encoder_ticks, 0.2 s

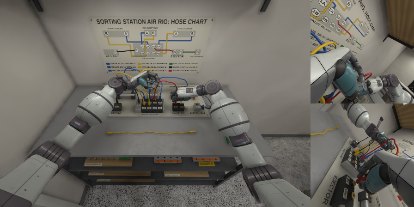R joints 35 26 -15 92 76 -68 -75, 733 -147 90, 44 27 -86, 8 94 33, 0, tips 20 49 152, 34 73 156, 8 60 152. L joints 47 28 -37 83 120 -47 0, 721 -23 230, -34 -92 -20, -90 38 -21, 0, tips 24 -47 134, 28 -65 136, 9 -56 79. Torso joints 563. Base. Head 0 45. Camera 116 0 666, 71 0 -71, 0 -100 0
2443,2345,1877,3092,2918,1275,1195,0,20,49,152,34,73,156,8,60,152,2579,2365,1625,2990,3412,1515,2047,0,24,-47,134,28,-65,136,9,-56,79,563,0,0,2048,2047,2559

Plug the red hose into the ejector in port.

2442,2344,1876,3089,2917,1276,1191,0,24,68,145,31,58,150,8,56,149,2581,2364,1625,2988,3413,1513,2047,0,28,-71,119,33,-43,120,9,-56,79,562,0,0,2048,2048,2559
